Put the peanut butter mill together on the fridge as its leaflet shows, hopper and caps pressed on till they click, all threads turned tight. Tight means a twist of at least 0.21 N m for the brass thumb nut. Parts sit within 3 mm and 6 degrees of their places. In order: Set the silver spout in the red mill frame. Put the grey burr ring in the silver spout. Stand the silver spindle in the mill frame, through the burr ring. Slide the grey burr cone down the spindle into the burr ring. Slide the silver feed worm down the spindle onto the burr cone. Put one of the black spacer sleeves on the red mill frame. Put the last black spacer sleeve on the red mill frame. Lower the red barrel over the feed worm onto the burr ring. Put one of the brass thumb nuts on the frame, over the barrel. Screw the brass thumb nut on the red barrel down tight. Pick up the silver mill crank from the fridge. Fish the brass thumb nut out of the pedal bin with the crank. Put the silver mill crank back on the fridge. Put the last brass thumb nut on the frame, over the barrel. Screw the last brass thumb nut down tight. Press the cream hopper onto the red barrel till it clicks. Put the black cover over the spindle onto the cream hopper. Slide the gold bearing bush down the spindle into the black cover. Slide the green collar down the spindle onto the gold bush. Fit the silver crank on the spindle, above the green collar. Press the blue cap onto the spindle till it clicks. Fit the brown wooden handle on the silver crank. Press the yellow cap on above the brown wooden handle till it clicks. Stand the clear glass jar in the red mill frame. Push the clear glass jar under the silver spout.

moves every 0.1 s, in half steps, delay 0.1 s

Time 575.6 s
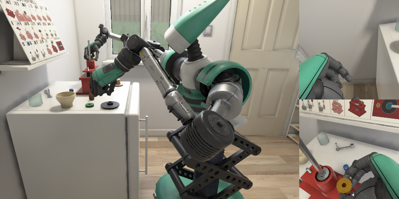C521 R415552556527573437404513474018t515529624i524565626m506560623r490543556l478542550e506536586 L458559418483591539593501538018t515477624i515430626m507457574r490460566l478461560e533561352

R500504513509500505500
R500510523517500509500
R501510520
R501508507505500503500
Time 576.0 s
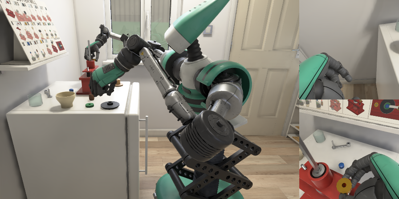C521 R415553559524579443404511475018t515529624i524565626m506560623r490543556l478542550e506537587 L458559418483591539593501538018t515477624i515430626m507457574r490460566l478461560e533561352

R499508498t503516495m500499499
R498510497
R499508498
R500510500
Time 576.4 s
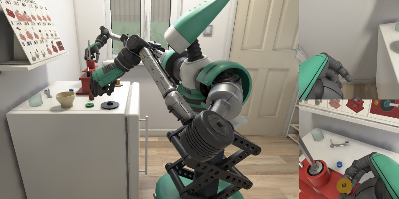C521 R414555559523579443404511475018t515530624i524565626m506560623r490543556l478542550e507538587 L458559418483591539593501538018t515477624i515430626m507457574r490460566l478461560e533561352

R501516502
R501522502
R502516499
hold
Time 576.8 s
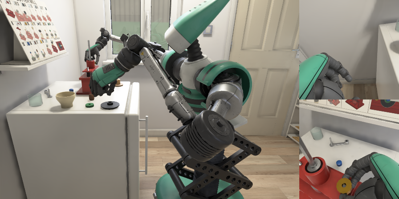C521 R414558559523579443404510475018t515529624i524565626m506559621r490543556l478542550e507539588 L458559418483591539593501538018t515477624i515430626m507457574r490460566l478461560e533561352

Ri497485495m500501502
R501508502
hold
R501506502
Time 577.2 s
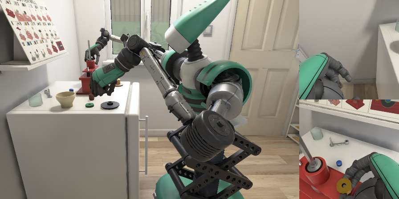C521 R414558559523579443404510475018t515529624i523565626m506559622r490543556l478542550e507539588 L458559418483591539593501538018t515477624i515430626m507457574r490460566l478461560e533561352

R501502502
R501500502
R500498500496500495500
R500500500492500493500
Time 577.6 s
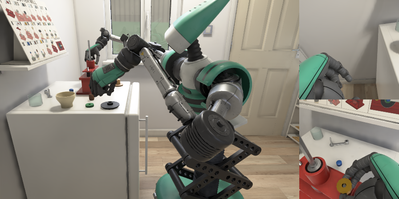C521 R414557559524579443404511475018t515529624i523565626m506559623r490543556l478542550e507539587 L458559418483591539593501538018t515477624i515430626m507457574r490460566l478461560e533562352

R498502501490500490500
R498506501490500490500
R500510500
R500512500
